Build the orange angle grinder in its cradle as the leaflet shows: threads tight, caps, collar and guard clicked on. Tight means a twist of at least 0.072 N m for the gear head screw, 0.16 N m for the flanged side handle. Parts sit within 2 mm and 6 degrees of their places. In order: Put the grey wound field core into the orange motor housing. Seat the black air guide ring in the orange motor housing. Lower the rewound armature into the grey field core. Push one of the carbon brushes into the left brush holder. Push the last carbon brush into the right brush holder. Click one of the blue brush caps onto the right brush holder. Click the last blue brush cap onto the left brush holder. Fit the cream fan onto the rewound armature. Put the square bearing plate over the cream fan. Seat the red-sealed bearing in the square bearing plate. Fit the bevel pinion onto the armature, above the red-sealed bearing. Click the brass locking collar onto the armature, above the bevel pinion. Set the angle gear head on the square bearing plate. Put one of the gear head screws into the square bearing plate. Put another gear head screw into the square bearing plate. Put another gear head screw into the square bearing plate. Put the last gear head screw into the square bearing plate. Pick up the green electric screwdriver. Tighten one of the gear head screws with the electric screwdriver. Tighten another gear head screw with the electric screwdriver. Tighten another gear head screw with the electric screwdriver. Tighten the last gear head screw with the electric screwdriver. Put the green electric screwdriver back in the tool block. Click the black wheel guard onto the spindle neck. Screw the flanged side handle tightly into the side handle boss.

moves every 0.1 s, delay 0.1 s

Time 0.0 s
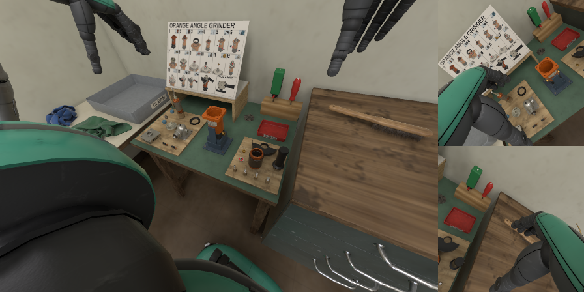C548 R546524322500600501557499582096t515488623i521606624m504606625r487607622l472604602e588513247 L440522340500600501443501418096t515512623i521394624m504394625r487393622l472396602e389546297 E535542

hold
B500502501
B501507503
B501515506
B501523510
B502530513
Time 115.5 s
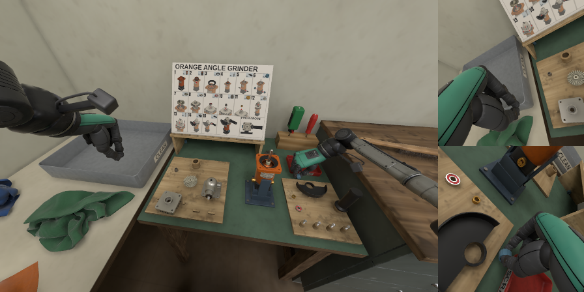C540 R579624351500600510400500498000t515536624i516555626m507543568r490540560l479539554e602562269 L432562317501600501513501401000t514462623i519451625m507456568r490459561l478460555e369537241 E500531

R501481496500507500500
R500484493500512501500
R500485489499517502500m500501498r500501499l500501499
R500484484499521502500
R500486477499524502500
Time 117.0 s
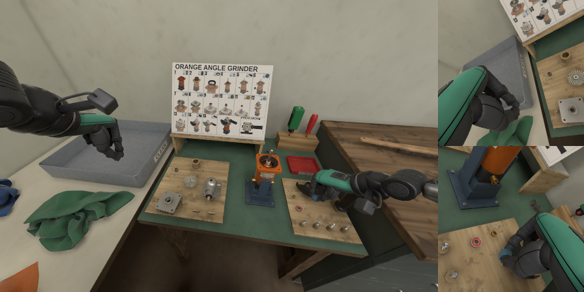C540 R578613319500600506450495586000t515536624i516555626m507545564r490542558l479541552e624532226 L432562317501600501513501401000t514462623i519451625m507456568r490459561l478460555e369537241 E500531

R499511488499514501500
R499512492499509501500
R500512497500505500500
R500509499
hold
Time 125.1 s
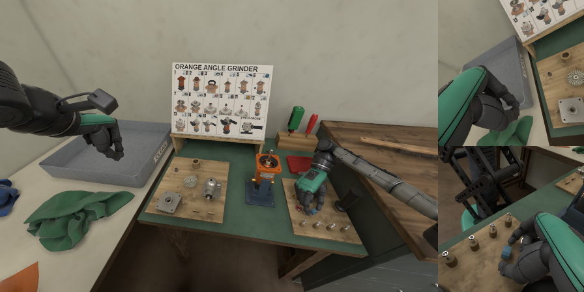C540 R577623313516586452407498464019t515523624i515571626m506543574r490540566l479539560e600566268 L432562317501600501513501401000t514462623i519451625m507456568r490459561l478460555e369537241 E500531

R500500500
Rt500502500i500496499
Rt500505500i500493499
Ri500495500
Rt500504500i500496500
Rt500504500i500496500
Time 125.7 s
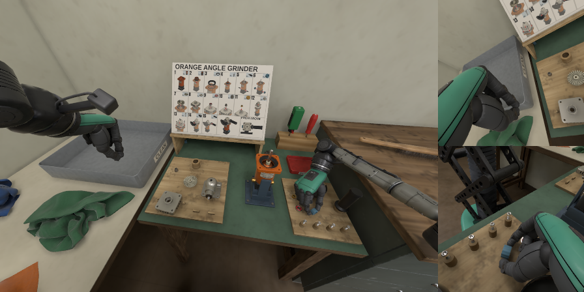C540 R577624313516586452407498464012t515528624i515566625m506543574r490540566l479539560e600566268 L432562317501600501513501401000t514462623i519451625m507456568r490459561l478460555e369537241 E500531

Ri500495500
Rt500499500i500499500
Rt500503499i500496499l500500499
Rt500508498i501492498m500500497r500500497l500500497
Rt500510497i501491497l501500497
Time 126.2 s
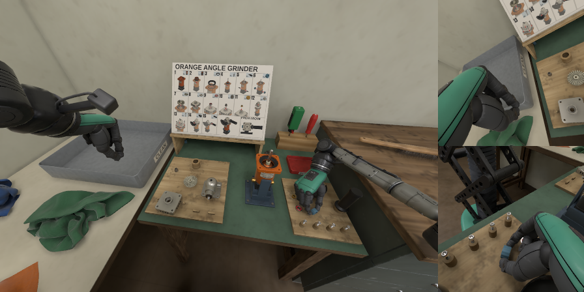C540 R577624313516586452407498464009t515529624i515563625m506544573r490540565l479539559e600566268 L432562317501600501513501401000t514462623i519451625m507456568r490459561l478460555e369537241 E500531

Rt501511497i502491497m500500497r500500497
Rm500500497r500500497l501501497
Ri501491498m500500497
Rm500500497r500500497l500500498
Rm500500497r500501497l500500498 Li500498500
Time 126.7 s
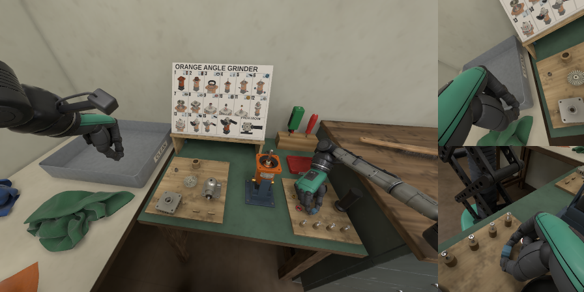C540 R577624313516586452407498464008t515530624i516563625m506544569r490540561l479540555e600566268 L432562317501600501513501401000t514462623i519451625m507456568r490459561l478460555e369537241 E500531

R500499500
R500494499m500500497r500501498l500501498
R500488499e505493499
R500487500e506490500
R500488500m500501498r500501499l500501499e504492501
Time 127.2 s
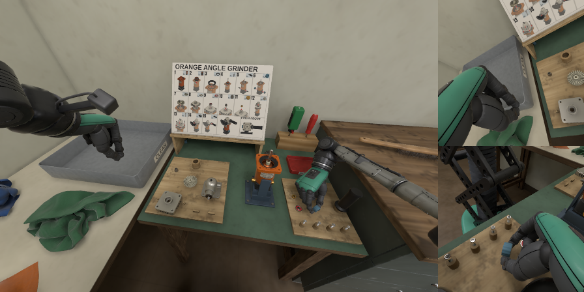C540 R577620313516586453407498464000t516536622i516557624m506544564r490541557l478541552e601564268 L432562317501600501513501401000t514462623i519451625m507456568r490459561l478460555e369537241 E500531

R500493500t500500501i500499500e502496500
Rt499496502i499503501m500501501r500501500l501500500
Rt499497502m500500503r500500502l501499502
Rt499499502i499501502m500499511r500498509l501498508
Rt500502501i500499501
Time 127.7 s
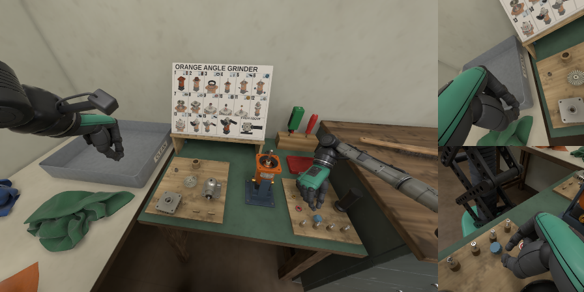C540 R577618313516586452407498464000t515536624i516557624m506544565r490541558l479541553e602562268 L432563317501600501513501401000t514462623i519451625m507456568r490459561l478460555e369537241 E500531

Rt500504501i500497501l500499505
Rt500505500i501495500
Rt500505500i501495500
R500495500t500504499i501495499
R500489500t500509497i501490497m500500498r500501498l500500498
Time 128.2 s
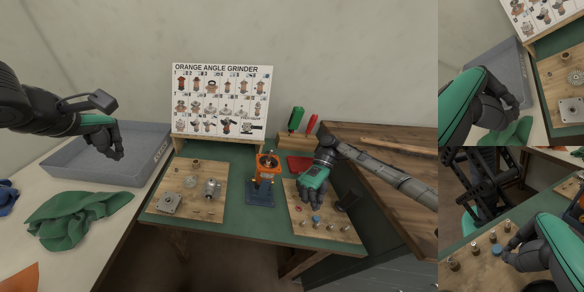C540 R577618313516586452407498464000t515541625i517553626m506544574r490540566l479539559e602562268 L432563317501600501513501401000t514462623i519451625m507456568r490459561l478460555e369537241 E500531

R500491500t501510496i502490496m500500497r500500497l501500497
Rt501505498i501495498m500500497r500500497
Rt501505499m500500497r500500497l501500497
Rt500504499i500497499l500500498
Rt500494501i500509502m500499506
Rt500477503i500527503m499506530r500500501l500500501
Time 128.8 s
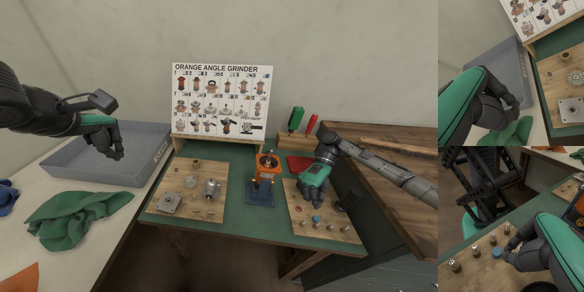C540 R577615313516586452407498464000t515541624i517553626m506544570r490540561l479539555e603561268 L432563317501600501513501401000t514462623i519451625m507456568r490459561l478460555e369537241 E500531

Rt500457501i503540501m499531549r500500502 Lt501496499
Rt500456498i506540497m502554544l500500503
Rt500469496i504522497m503550524r500500502l500500503
Rt500484496i503512497m500532505r500500502 Lt500496499
Rt500494498i502507498m499515499r500500502l500500502
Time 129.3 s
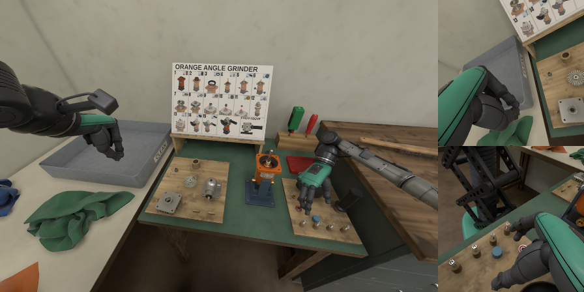C540 R577615313516586452407498464087t515493625i522600626m507591626r490540563l479539558e603561268 L432563317501600501513501401000t514461623i519451625m507456568r490459561l478460555e369537241 E500531

Rm499507499r500500502
Ri500502499
hold
hold
hold
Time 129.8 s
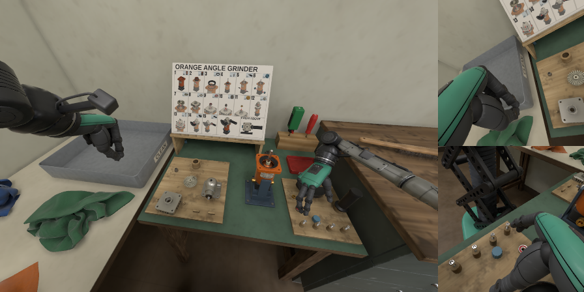C540 R577615313516586452407498464096t515488623i523606624m506606625r490540566l479539560e603561268 L432562317501600501513501401000t514461623i519450625m507456568r490459561l478460555e369537241 E500531

hold
R500497498504503500500
R501494496508507499500
R502492495510509499500 Lt500497499
R501493495511509500500
R501493495511510500500
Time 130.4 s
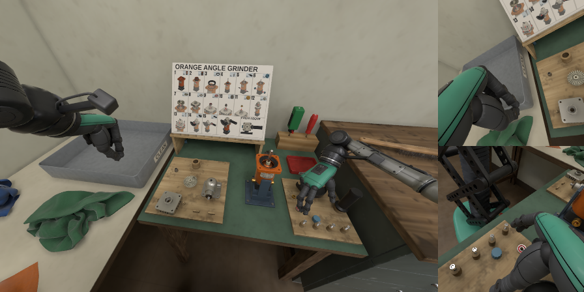C540 R577613312514591460404502472096t515488623i523606624m507606625r490540566l479539560e609559261 L432563317501600501513501401000t514461623i519450625m507456568r490459561l478460555e369537241 E500531

R500493495511510500500t500508502i500492502m500497500
R500495495511510500500t500514502i500487502m500491500
R501497495510509500500t500516501i500485501m500488500
R501499494510509501500t500512500i500489500m500488500
R501502493510510502500t500510500i501490500m500488500
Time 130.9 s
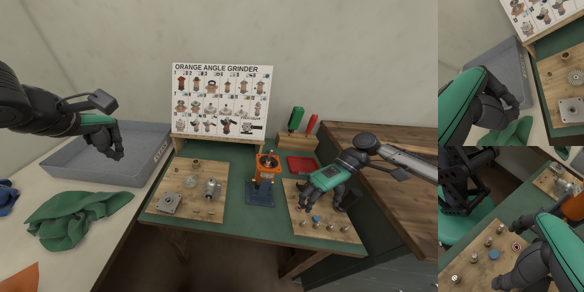C540 R577611310509597477401507490080t515501625i523593626m506598625r490540566l479539560e618552248 L432563317501600501513501401000t514461623i519450625m507456568r490459561l478460555e369537241 E500531

R501504492510511502500t500512500i501489500m500488500
R501504493510510503500t500513500i500489500m500488500
R501504493510510503500t500511500i500489500m500488500
R501505493509509502500t500508500i500495500m500489500
R500507495507507501500t500502500i500495500m500495500
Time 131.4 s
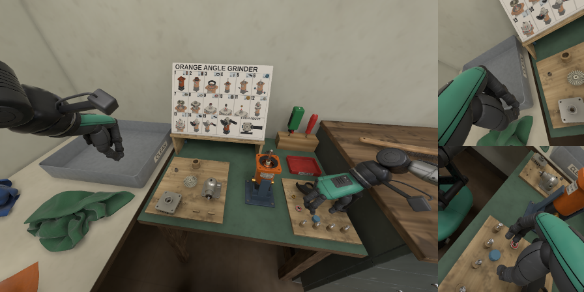C540 R577613307502600494401503510044t515519625i524576626m506578625r490540566l479539560e623542234 L432562317501600501513501401000t514461623i519450625m507456568r490459561l478460555e369537241 E500531

R500508497504504501500t500499500i500498500m500499500
Rt500504499i500495499m500498499r500500499l500500499
Rt500502500i500499500m500498500r499500500l501500500
R500500500t500503500i500498500
Rt500499500i500501500r500500501
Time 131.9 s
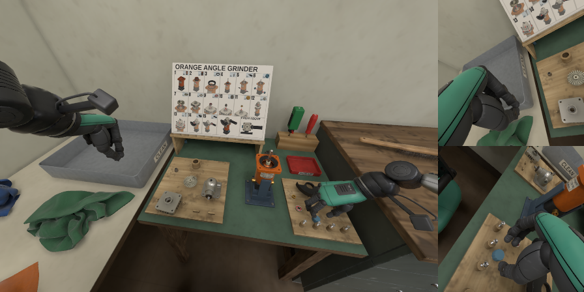C540 R578616306501600501401500517032t515523624i524570625m506571625r490540566l479539559e624538230 L432563317501600501513501401000t514461623i519450625m507456568r490459561l478460555e369537241 E500531

hold
R500503500501502500500
R500507500501504500500
R500509500500504501500
R500510500500503501500
R500511500500502500500
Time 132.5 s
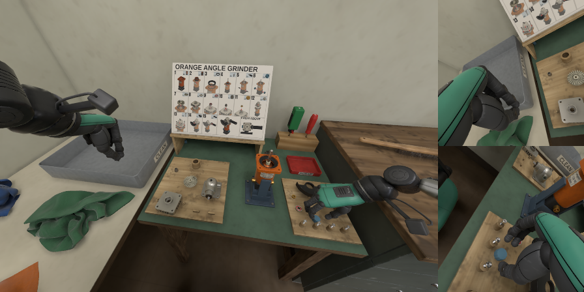C540 R577619306500600502402500521033t515523624i524571625m506571625r490540566l479539560e624538230 L432562317501600501513501401000t514461623i519450625m507456568r490459561l478460555e369537241 E500531

R500510500
R500506500
Li500499500
hold
hold
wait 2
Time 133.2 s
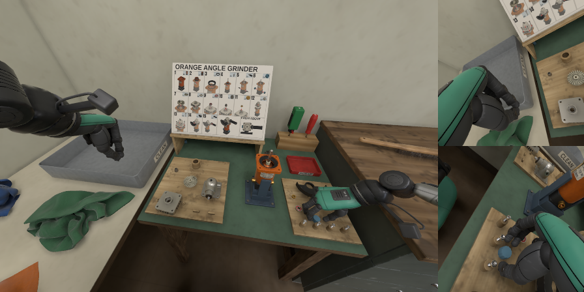C540 R577622306500600502403500522033t515523624i524571625m506571625r490540566l479539560e624539231 L432562317501600501513501401000t514462623i519451625m507456568r490459561l478460555e369537241 E500531

R500501500
R500503501
R500504501
R500503500
hold
R500501500
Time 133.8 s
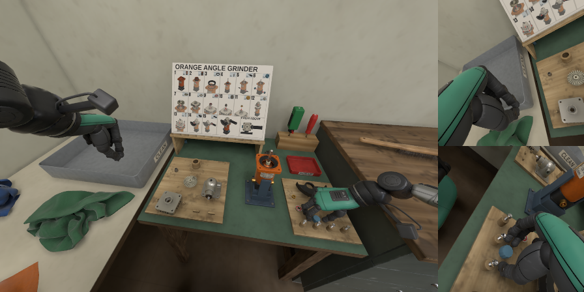C540 R577624306500600501403500523033t515523624i524571625m506571625r490540566l479539560e624540231 L432562317501600501513501401000t514462623i519451625m507456568r490459561l478460555e369537241 E500531

R500502500
R500500500
hold
Li500498500
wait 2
Rt500501500
hold
Rt500505500i500496500m500495500
hold
Ri500496500m500495500
Rt500504500i500496500m500495500
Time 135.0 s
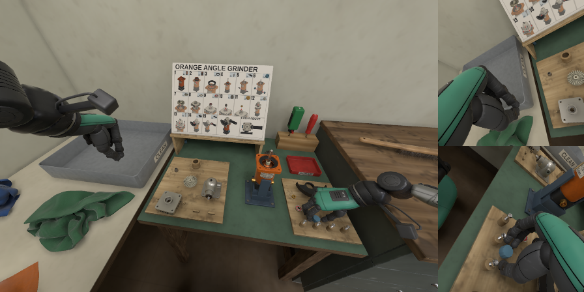C540 R578624307500600502403500522027t515525624i524568625m506567625r490540566l479539560e624540231 L432562317501600501513501401000t514462623i519451625m507456568r490459561l478460555e369537241 E500531

Rt500504500i500496500m500495500
Rt500504500i500496500m500495500
Rt500505500i500495500m500495500
Rt500505500i500495500m500495500
Rt500502500i500499500m500499500
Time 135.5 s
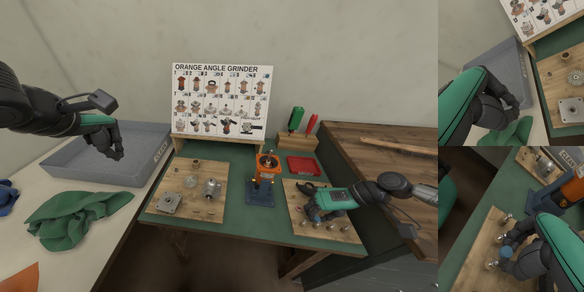C540 R578624307500600502403500522017t515529625i524562626m506560626r490540566l479539560e624540231 L432562317501600501513501401000t514462623i519451625m507456568r490459561l478460555e369537241 E500531

Rt500506498i499499499m500498498r500501499l500500499
Rt500509497i499498499m500497498r500500497l500500497
Ri499497499
Rt501509498i499495499m500496499r500500497l501500497
Rr500500497l501500497
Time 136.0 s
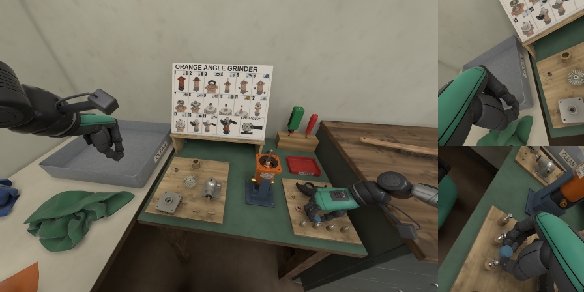C540 R578624306500600502403500522015t515530624i524562625m507560625r490540564l479539557e624540231 L432562317501600501513501401000t514462623i519451625m507456568r490459561l478460555e369537241 E500531

Rr500500497
hold
Rr500501498l500501498
R500498500
R500495499
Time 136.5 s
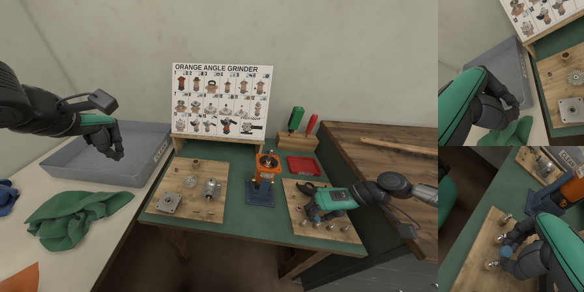C540 R577624306500600501403500522015t515530624i524561626m507559626r491540560l479540554e624540231 L432562317501600501513501401000t514462623i519451625m507456568r490459561l478460555e369537241 E500531

R500493500t501508498m499496498r499501498l500501499
R500493500t501507499
R500494500t501506499i500496499m500497499r499501500l500501500
Rl500500501
hold
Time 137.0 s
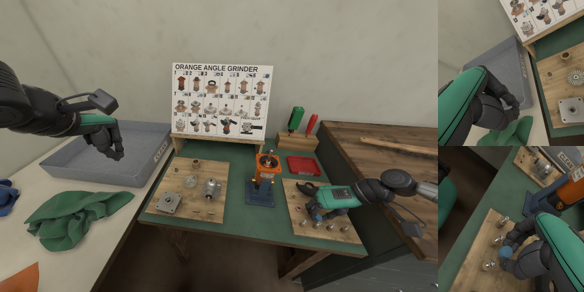C540 R578621306500600502403500522016t515530625i524561626m507559625r490542558l478541553e624539231 L432562317501600501513501401000t514462623i519451625m507456568r490459561l478460555e369537241 E500531

Rr500500501
hold
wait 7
Re499502501
hold
R499500500e499502500
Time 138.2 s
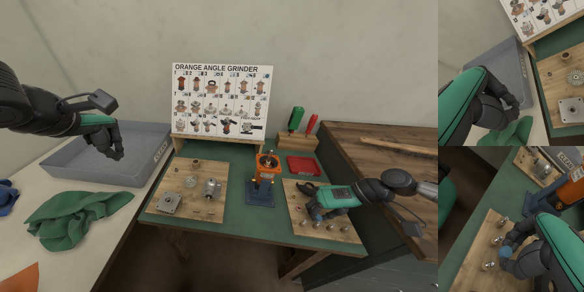C540 R577621306500600502403500522016t515530625i524561626m507559626r490541559l478541553e624539231 L432562317501600501513501401000t514462623i519451625m507456568r490459561l478460555e369537241 E500531

Re499513495 Le500503500
hold
R502500499500500500500e498525487
Re496536482
Re493543481
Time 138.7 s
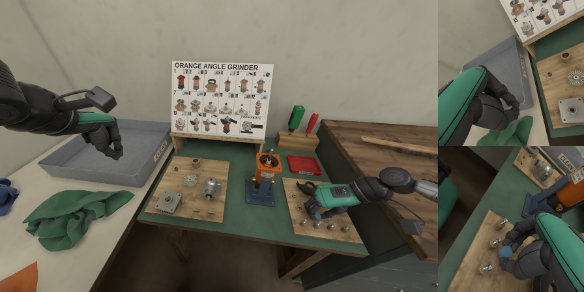C540 R576620307500600502402499521016t515530625i524561626m507559626r490541559l478541553e623547227 L432562317501600501513501401000t514462623i519451625m507456568r490459561l478460555e369537241 E500531

Re491540486
Rt501508498i499496499e489536491
R499494501r500500499e489530493
R499484500e494515496
R499480500500502501500r500501499
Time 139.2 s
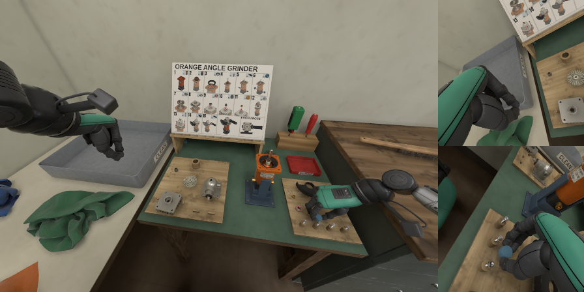C540 R578619306500600502403499523015t515530625i524561626m507559626r490541559l478541553e618564222 L432562317501600501513501401000t514461623i519450625m507456568r490459561l478460555e369537241 E500531

R499484501499507503500
R499489502499512506500
R499492503500517509500
R498492504500521511500
R497492504498523513500
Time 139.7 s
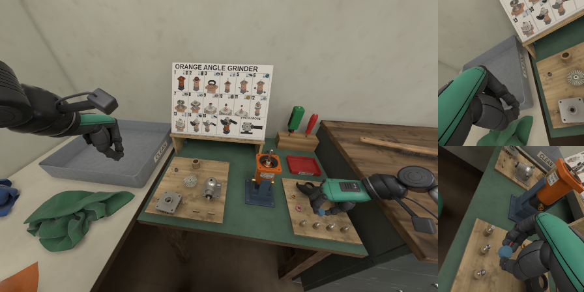C540 R577613307491600502408491539015t515530625i524561626m507559626r490542558l478541553e617566218 L432562317501600501513501401000t514461623i519450625m507456568r490459561l478460555e369537241 E500531

R496493505497525514500
R495494507496526514500
R494495507494525514500t501509498m499496499r500500499l500500499
R494495507493525514500
R494496508492525515500i499495498e494504489
